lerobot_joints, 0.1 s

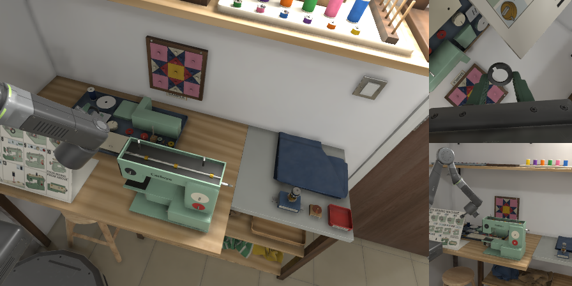R joints 46 36 103 93 61 -87, 511 -180 263, 87 36 -33, -2 71 71, 40. Torso joints 526. Base. Camera -12 -621 892, 64 5 -77, 22 -97 12
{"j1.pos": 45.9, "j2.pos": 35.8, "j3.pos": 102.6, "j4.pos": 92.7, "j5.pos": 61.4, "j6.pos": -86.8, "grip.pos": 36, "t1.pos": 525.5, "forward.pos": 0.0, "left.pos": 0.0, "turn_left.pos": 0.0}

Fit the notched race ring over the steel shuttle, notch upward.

{"j1.pos": 53.9, "j2.pos": 36.9, "j3.pos": 108.6, "j4.pos": 96.9, "j5.pos": 64.0, "j6.pos": -77.7, "grip.pos": 27, "t1.pos": 525.5, "forward.pos": 0.2, "left.pos": 0.0, "turn_left.pos": 0.0}
